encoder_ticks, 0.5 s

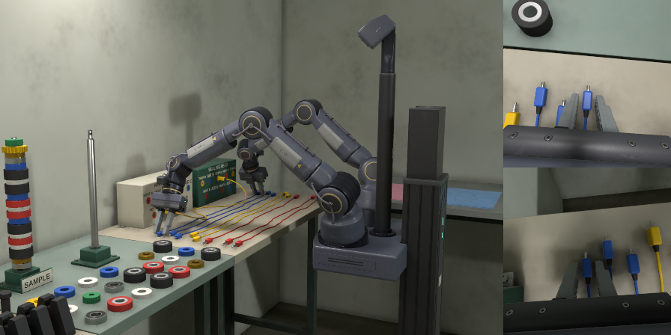R joints -17 52 -27 72 -33 64 107, 586 -312 17, 0 -51 -86, -100 1 0, 24. L joints -5 49 -21 69 -39 62 101, 588 399 16, 0 50 -87, 100 0 0, 24. Torso joints 378. Base. Camera -506 1948 526, 44 -88 -16, -90 -45 0
1851,2644,1744,2863,1667,2774,3266,24,1993,2608,1813,2832,1600,2751,3192,24,378,0,0,2048

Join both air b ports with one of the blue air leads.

1847,2634,1745,2869,1664,2771,3258,0,1989,2600,1814,2837,1597,2751,3183,0,378,0,0,2048
